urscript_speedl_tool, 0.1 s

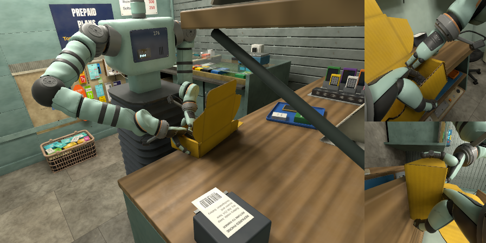R 10 419 655, 61 66 -44, 66 -12 74, 37, tips 13 19 104, 18 70 105, 4 68 105. L -21 433 757, -38 91 -18, -45 -2 89, 39, tips 12 -14 105, 17 -67 106, 4 -66 104. Base. Camera 1311, -3 43 90, 100 6 0

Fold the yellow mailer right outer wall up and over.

speedl(in_tool([0.008, 0.019, -0.004, 0.05, 0.24, -0.08]), a=5) # right
rq_move(131) # right
set_thumb([0.000, 0.000, 0.000]) # right
set_index([0.000, 0.000, 0.000]) # right
set_middle([-0.005, -0.012, 0.005]) # right
speedl(in_tool([0.000, 0.000, 0.000, 0.00, 0.00, 0.00]), a=5) # left
rq_move(135) # left
set_thumb([0.000, 0.000, 0.000]) # left
set_index([0.000, 0.000, 0.000]) # left
set_middle([0.000, 0.000, 0.000]) # left
set_base([0.000, 0.000, 0.00])
